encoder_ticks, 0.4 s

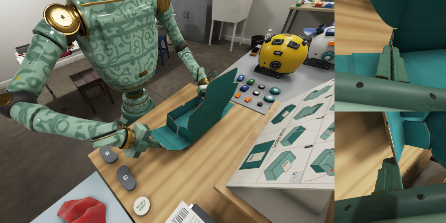R joints 39 58 -54 97 109 -49 36, 489 -227 103, 31 66 -68, 3 71 70, 0. L joints 9 29 -32 98 8 -17 -144, 520 149 62, 85 -42 -32, -39 -91 15, 2. Torso joints 343. Base. Camera 769 -422 591, -53 49 -69, 72 69 -7
2495,2708,1436,3155,3288,1491,2459,0,2149,2374,1684,3165,2143,1856,408,2,343,0,0,2048

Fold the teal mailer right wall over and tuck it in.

2511,2689,1387,3293,2873,1509,2818,38,2146,2347,1684,3177,2095,1780,387,0,343,0,0,2048
